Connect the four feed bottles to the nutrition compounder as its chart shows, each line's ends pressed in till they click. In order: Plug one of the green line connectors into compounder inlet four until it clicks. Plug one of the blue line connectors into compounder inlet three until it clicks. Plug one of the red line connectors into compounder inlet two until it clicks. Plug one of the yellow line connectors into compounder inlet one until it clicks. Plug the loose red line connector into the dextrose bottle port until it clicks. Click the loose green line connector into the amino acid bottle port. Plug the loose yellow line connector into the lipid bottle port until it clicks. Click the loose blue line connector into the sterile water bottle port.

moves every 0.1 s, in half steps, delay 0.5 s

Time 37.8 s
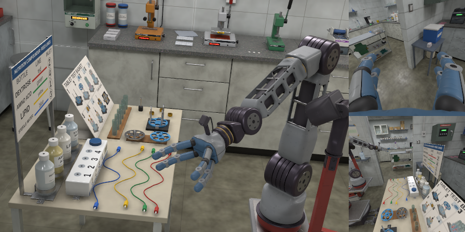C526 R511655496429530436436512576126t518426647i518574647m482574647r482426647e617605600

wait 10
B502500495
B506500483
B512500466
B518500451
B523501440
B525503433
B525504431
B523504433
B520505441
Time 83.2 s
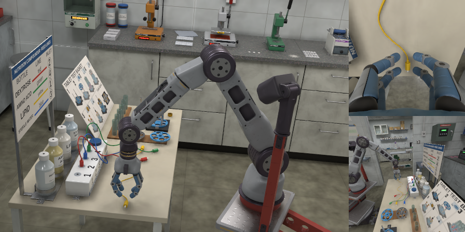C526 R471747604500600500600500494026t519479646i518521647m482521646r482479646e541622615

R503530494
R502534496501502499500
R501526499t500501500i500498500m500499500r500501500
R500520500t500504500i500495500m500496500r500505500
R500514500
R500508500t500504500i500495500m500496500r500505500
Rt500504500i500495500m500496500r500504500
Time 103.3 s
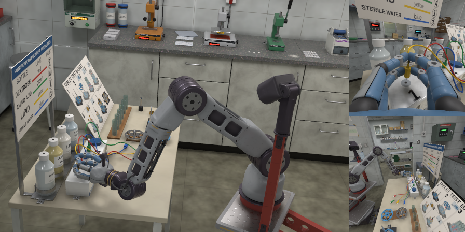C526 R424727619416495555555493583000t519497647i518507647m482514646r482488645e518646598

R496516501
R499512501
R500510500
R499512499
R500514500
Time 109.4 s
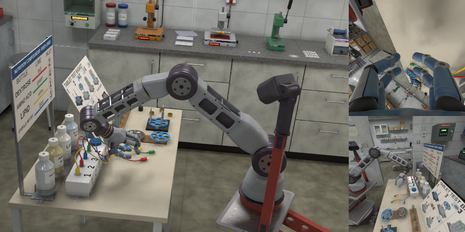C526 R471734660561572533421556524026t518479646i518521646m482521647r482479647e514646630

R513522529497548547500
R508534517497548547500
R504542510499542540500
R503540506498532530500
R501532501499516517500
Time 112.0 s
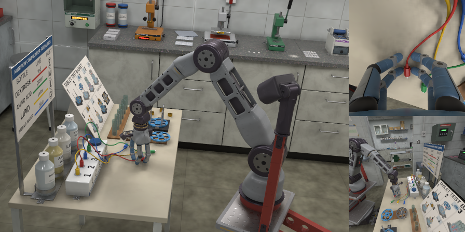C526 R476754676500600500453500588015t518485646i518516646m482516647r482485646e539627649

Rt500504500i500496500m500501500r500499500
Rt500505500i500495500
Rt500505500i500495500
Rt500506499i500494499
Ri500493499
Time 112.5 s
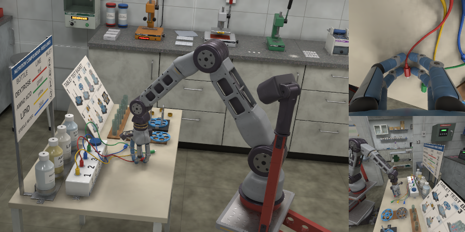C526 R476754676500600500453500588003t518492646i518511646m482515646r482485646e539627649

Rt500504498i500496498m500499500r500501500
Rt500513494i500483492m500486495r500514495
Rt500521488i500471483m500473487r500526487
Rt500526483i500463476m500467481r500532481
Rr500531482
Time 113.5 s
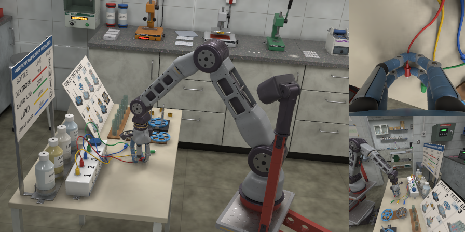C526 R476754677500600500453500588000t518498646i518507646m482513645r482488645e539627649

R499436499494500511500
R496418493490500518500
R491412484485502525500
R481418471482502528500
R467430454482500528500
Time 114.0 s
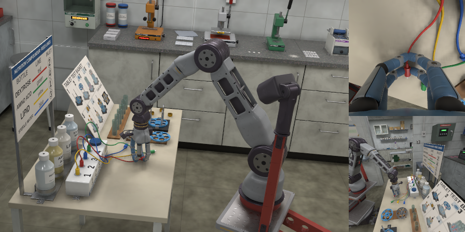C526 R476752676500600500453500588000t518498646i518508647m482513645r482488645e539626649

R458442441484500529500
R457444439484502529500
R457446439484502529500
R457448439482500531500
R457450439482500531500
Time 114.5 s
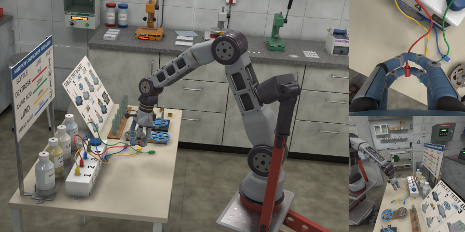C526 R473731671479597488454501589000t518498646i518508647m482513645r482488645e554617645

R454456442482502528500
R448462442482502528500
R442468444484500529500
R441474446484500529500
R439478447482502531500
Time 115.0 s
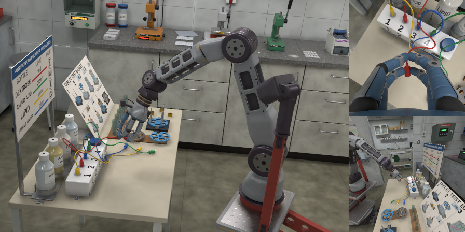C526 R460716654454585475454502589000t518498646i518508647m482513645r482488645e561612639

R439478447482502531500
R439480447484502529500
R437484447484502529500
R435488451484502529500
R431494455484500529500
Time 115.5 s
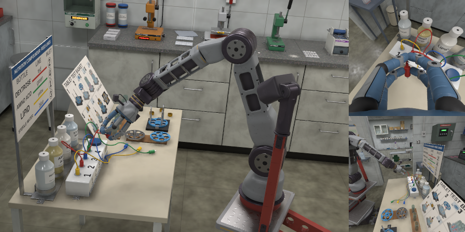C526 R445706639434566464454503589000t518498646i518508647m482513645r482488645e561612637

R428498458484502529500
R426506460484502529500
R428506461484502529500
R428510464484502529500
R429510462484504529500
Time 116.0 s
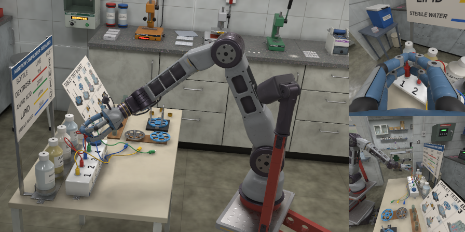C526 R428701625419541457455505589000t518498646i518508647m482513645r482488645e551616635

R436510470485504525500
R447508479491502517500
R461504490495500510500
R475502496
R487500501
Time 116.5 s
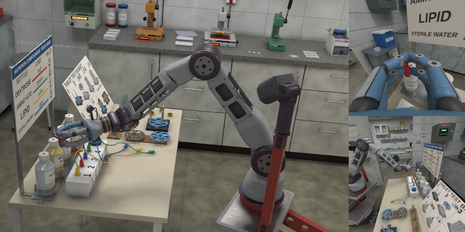C526 R408701614412512454455506589000t518498646i518508647m482513645r482488645e533628634

hold
R500500500
hold
hold
hold
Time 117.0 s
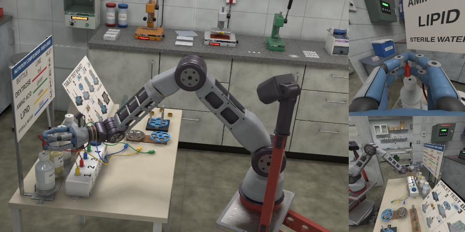C526 R397702611411500455455507589000t518498646i518508647m482513645r482488645e521638632

R496506501
R493512504
R494514503
R497510500
R499510499
R500512500
R500514500
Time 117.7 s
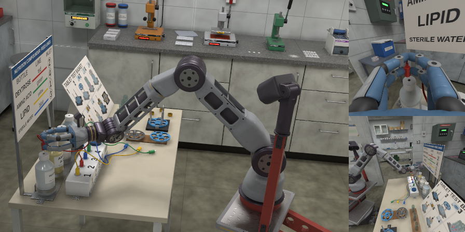C526 R396703611411500455455507589000t518498646i518508647m482513645r482488645e521639632

R500516500
R500514500
hold
hold
R500516500
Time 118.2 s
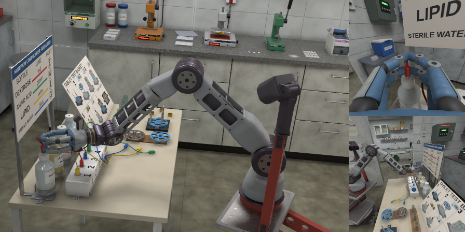C526 R395706611411499455455506589000t518498646i518508647m482513645r482488645e519641632

R500522500
R500526500
R500528500
R500522500
R499522499
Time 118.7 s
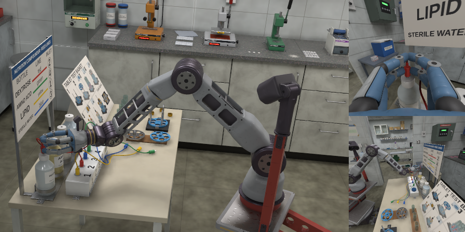C526 R395706611411499455455506589000t518498646i518508647m482513645r482488645e518641632

hold
hold
R499514499t500520487i500469480m500472484r500527485
R499506499t500505495i500485491m500485493r500514494
R499506499t500487500i500506499m500501500r500497501
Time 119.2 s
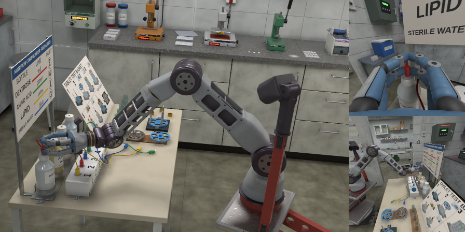C526 R395708611411498455455506589000t518498646i518508647m482513645r482488645e517642633

R497506500t500485500i500514500m500508501r500491502
Rt500485501i500517501m500508501r500490502
Ri500514501m500508501r500491501
Ri500506501m500503501r500497501
hold
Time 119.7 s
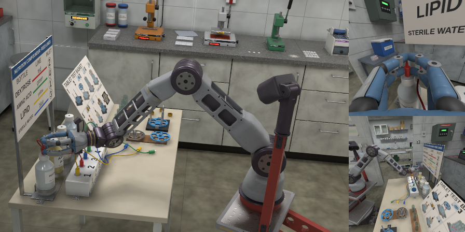C526 R395707611411499455455506589000t518496646i518507646m482514645r482488645e518642632

R501498501m500499500r500501500
R508498503i500502501
R520496509
R538492520502500496500i500500501
R556486530506500489500i500499500
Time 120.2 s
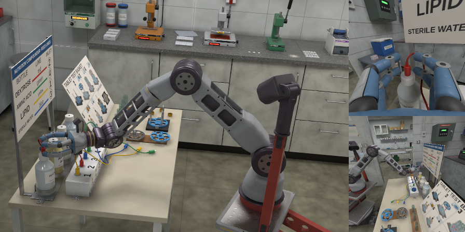C526 R395708611411500455455507589026t518480646i518522646m482522647r482478647e517642632

R568482540512498481500i500498500
R576482549515496475500
R579488555516496471500
R576496560518496469500
R573502563518496469500
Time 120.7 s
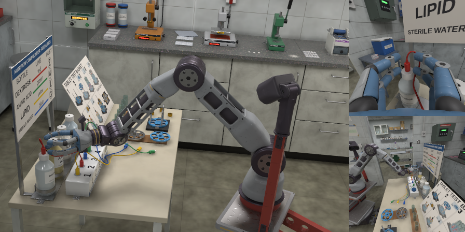C526 R401707614411502455455507589027t518480646i518523647m482521647r482479647e520639633

R573504566518496469500
R573504563518498469500
R573504563518498469500
R572506564518496469500
R570510566518496469500
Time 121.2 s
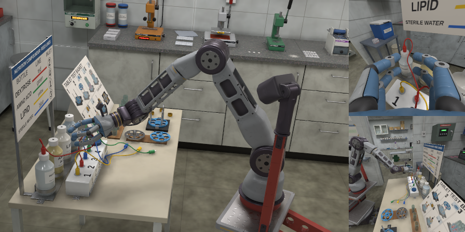C526 R421705628416529455454505589026t518479646i518521647m482521647r482479647e539624638

R569514567518498469500
R566520567519498468500
R562526568519498468500
R559534568518498469500
R557538570518498469500
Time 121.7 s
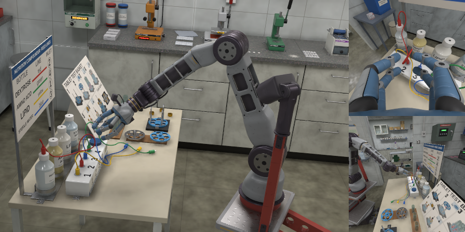C526 R441707645429557460453503588025t518479646i518521647m482521647r482479647e555616641

R556538568519496468500
R556538568519496468500
R556542568519498468500
R556542571519498468500
R556542568518498469500
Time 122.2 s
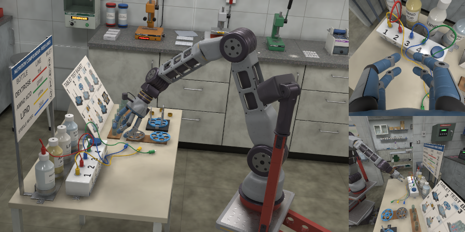C526 R459715664448580470452501588025t518479646i518521647m482521647r482479647e561613644

R552552561519498468500
R541564549521498467500
R526574533518498469500
R514576520515498475500
R505562509509498483500
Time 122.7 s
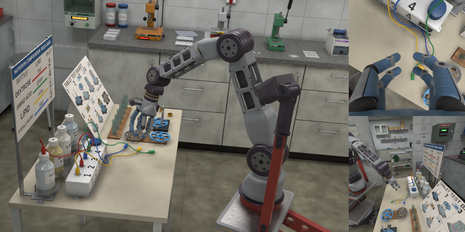C526 R475726683473595485450500587025t518480646i518521647m482521647r482479647e559615649

R501536501
R500516500
hold
hold
hold
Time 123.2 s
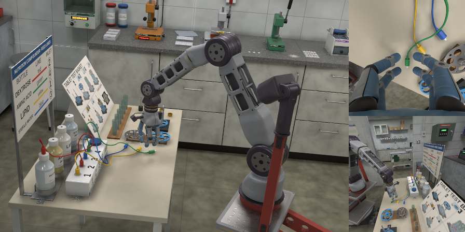C526 R484743694498600499448500586025t518479646i518521647m482521647r482479647e549622654

hold
R499514499500504500500
R496530498499506501500
R496534498499504501500
R500528500t500501500i500497500m500498500r500502500
R500522500t500504500i500494500m500495500r500506500
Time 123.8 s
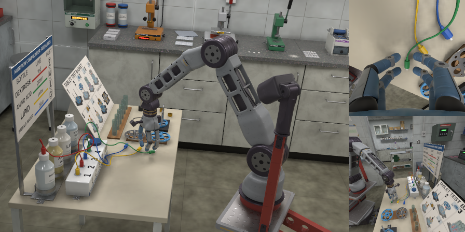C526 R484747694500600500448500586025t518479646i518521647m482521647r482479647e546624656

R500514500m500495500
R500506500t500504500i500494500m500495500r500506500
Rt500504500i500494500m500495500r500505500
R500504500t500504500i500494500m500495500r500505500
Rt500504500i500494500m500495500r500501500
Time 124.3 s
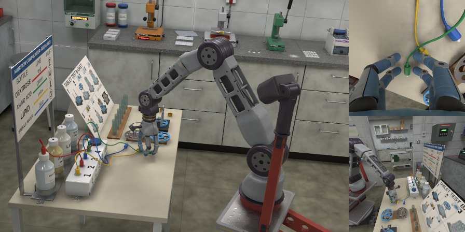C526 R484753693499600499451500587024t518480646i518520647m482520647r482479647e543627658

R500506500t500504501i500494500m500500499
Rt500504500i500494499m500500499
Rt500505500i500493499
R500508500t500506500
Ri500494500
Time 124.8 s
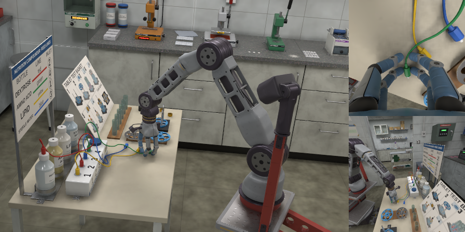C526 R484754693499600499451500587009t518487646i518511647m482515647r482485647e542627658

Rt500506498i500492497m500494499r500507498
Rt500516492i500478489m500480492r500521491
Rt500525485i500467478m500468483r500533482
Rt500527484i500463475m500465480r500535479
hold
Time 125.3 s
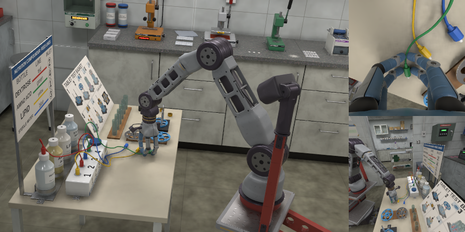C526 R484754694499600499451500587001t518491648i518507648m482515646r482485647e542627658

Ri500467477
hold
R501504499
R501494499
R501480499500500500500
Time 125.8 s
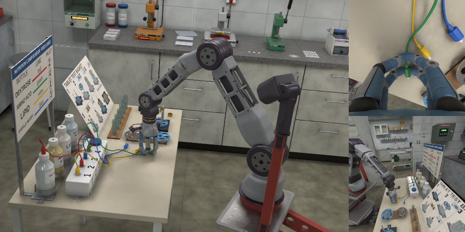C526 R484755694499600499451500587000t518494646i518503646m482513646r482488646e542627658

R499452499497500506500
R499428499493502513500
R493414493488502522500
R486412483484502526500
R471422467482502528500
R458436455484502529500
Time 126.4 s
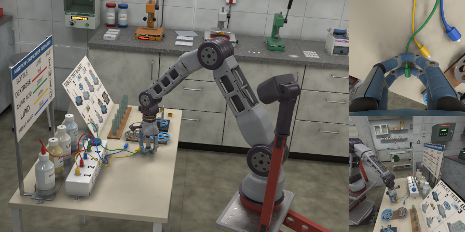C526 R484752693499600499451500587000t518493647i518504646m482513646r482488646e543626658

R452442446482502531500
R451442445481502529500
R451444445481502529500
R451448445484502529500
R448452447484502529500
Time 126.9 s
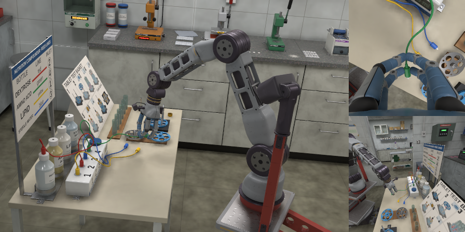C526 R478730688477596487452500588000t518493647i518504646m482513646r482488646e556618652

R443458452481502529500
R439466456481502529500
R433472456482502531500
R431476458484502529500
R432478460484502529500
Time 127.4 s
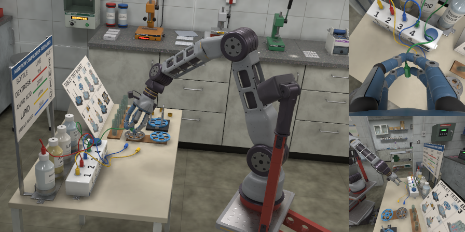C526 R465715672452584474454502589000t518494646i518504646m482513646r482488646e562614647

R431480458482502531500
R431482458482504531500
R429486460482502531500
R430490461484502529500
R428498464484502529500
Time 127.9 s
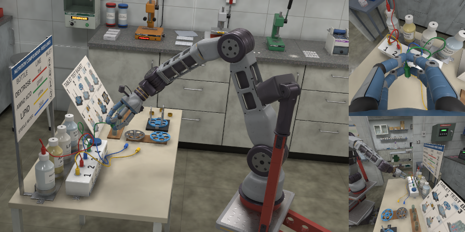C526 R447706660432564463455504589000t518494646i518504646m482513646r482488646e559615645

R426500465482504531500
R425506469481504529500
R426508468484502529500
R425512469484502529500
R427510470484504529500
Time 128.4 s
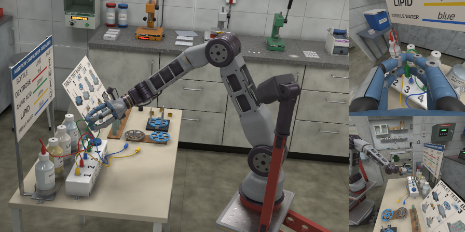C526 R428701649418537456455506589000t518494646i518504646m482513646r482488646e549620646

R438508478488504522500
R452504487493502513500
R466502496496500507500
R479502498
hold
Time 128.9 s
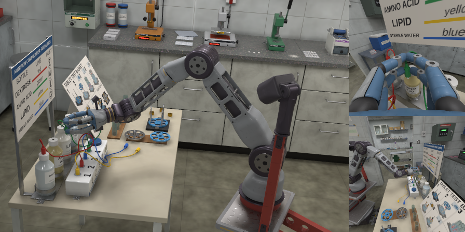C526 R407702641411507455456508589000t518494646i518504646m482513646r482488646e531632647

hold
hold
R499500501
hold
hold
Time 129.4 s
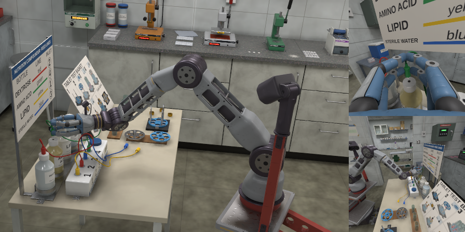C526 R397702638410497456456509589000t518494646i518504646m482513646r482488646e521642646

hold
R500506500
R499510501
R499512501
R500510500
R500510500
R500512500
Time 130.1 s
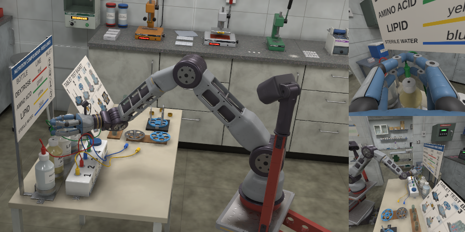C526 R397702638410497456456509589000t518494646i518504646m482513646r482488646e521642647

R500514500r500534480
R500516500
hold
hold
R500510500
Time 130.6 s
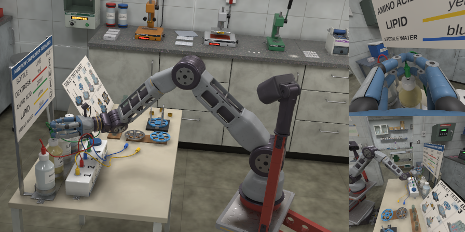C526 R397705639410497456456509589000t518494646i518504646m482513646r482488646e520643647

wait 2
R500516500
R500520500
R500526500
R500528500
R500524500
hold
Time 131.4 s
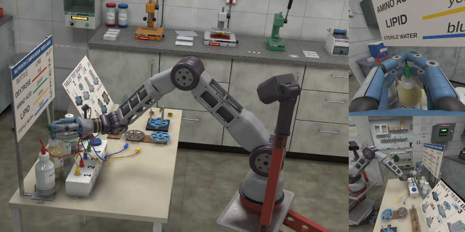C526 R397706639410496456456509589000t518494646i518504646m482513646r482487646e519644647

hold
R499512499t501522486i500468478m500468481r500533481
R499506499t501512492i500482488m500479489r500522489
R499504499t500495499i500504498m500497498r500503498
Rt500486501i500517501m500508501r500492501
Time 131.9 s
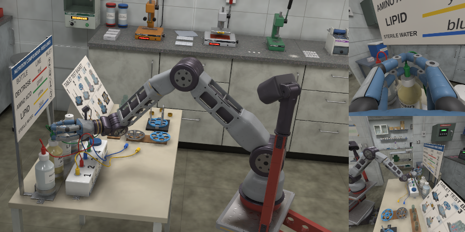C526 R397707639410496456456509589000t518494646i518504646m482513646r482487646e518645648

Rt500486501i500519501m500509500r500491500
Rt500490501i500519502m500509501r500492501
Ri500509501m500504500r500496500
Ri500502501m500501500r500499500
Rm500499500r500501500
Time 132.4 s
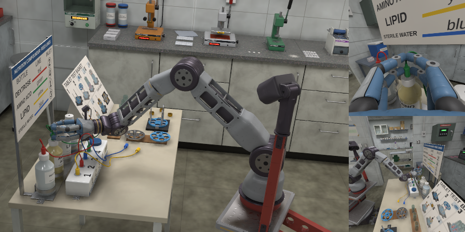C526 R397707639410497456456509589000t518493645i518504645m482513646r482487646e519645647

R507498504
R517496509
R533490518504498496500
R553484527512494492500
R570480536522488485500i500499500
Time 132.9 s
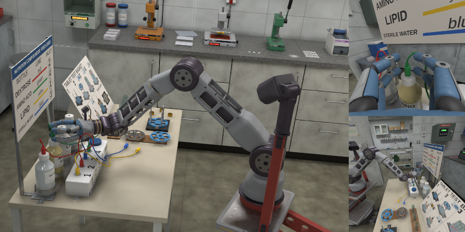C526 R397708638410497456456509589027t518479647i518522646m482522646r482478647e518645647

R578484539529482478500
R582490541533480474500
R584498542535480473500
R585502544538480473500
R585504544538478473500
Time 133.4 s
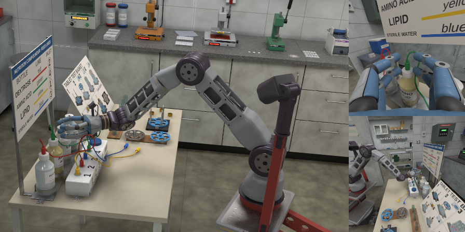C526 R406706643412503453454506588027t518479647i518522647m482521646r482479647e523640649

R584506542535478473500
R582506544535480473500
R579510543536480471500
R574518546536480471500
R565532554536478471500
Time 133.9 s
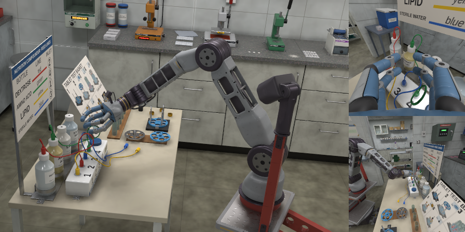C526 R429705654425538446439491578026t518479647i518521647m482521646r482479647e541626653

R556542560538478473500
R549550564538480473500
R546552564536480471500
R545556565536480471500
R546556564538480473500
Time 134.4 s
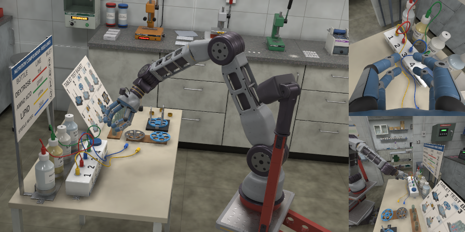C526 R450710666448570452423485562026t518479647i518521647m482521646r482479647e552620653

R541562558538480473500
R534572545536480471500
R520578527533482474500
R510578510527486480500
R501562501520490486500
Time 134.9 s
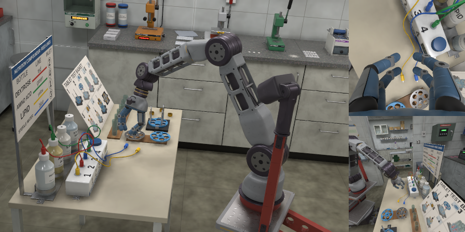C526 R464724684475593472410489541026t518479647i518521647m482521646r482479647e550622655

R499538499
R499518499
R500508500
hold
hold
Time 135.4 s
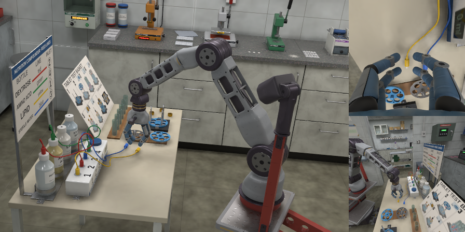C526 R472743693498600497403499525026t518479647i518521647m482521646r482479647e542627656

hold
R500514500500506500500
R500530500499512499500
R500534500
R500528500t500502500i500498500m500499500r500502500
R500520500t500505500i500495500m500495500r500505500
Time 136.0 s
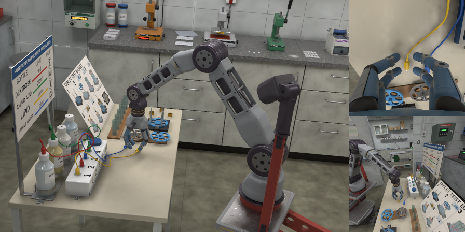C526 R472747693500600500403500524026t518479647i518521647m482521646r482479647e539629656

R500516500i500495500
Rt500505500i500495500m500495500r500505500
Rt500505500i500495500m500495500r500505500
Rt500505500i500495500m500495500r500505500
R500504500t500505500i500495500m500495500r500505500
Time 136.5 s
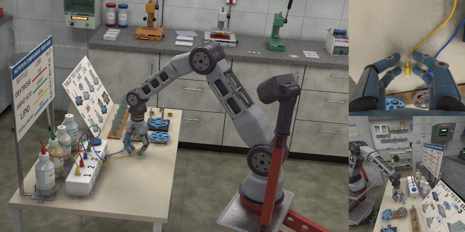C526 R472753693501600499404501529024t518480647i518520647m482521646r482480647e536632658

Rt500505500i500495500m500501500r500500499
R500506500500500500500t500505500i500495500m500501500
Rt500505500i500494500
Rt500505500i500495500
Rt500505500i500494500r500500501
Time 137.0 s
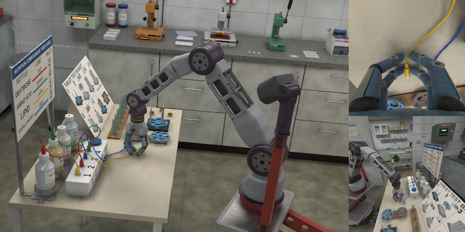C526 R471754693500600500404500529009t518488647i518513647m482515647r482485647e535632658

Rt500506499i500493499r500499500
Rt500506499
Rt500507497i500491496m500492498r500507498
Rt500516491i500477488m500479491r500520492
Rt500524485i500466479m500468483r500531484
